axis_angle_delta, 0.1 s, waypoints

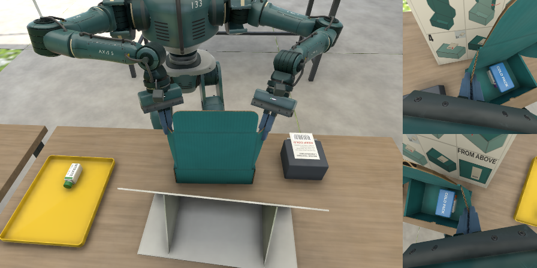R 500 -58 197, 30 8 -95, 31 -95 2, 2. L 541 210 184, 49 -35 -80, -61 -79 -3, 2. Base. Camera 1037 6 731, -69 4 -72, 9 100 -3

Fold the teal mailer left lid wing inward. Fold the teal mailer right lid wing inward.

right position: -0.8 1.0 -0.4; rotation: 0.04 -0.21 -0.98 12.8; gripper: 0.0
left position: -1.1 -0.9 -0.5; rotation: -0.09 -0.23 0.97 12.4; gripper: 0.0
base: -0.1 0.0 0.0
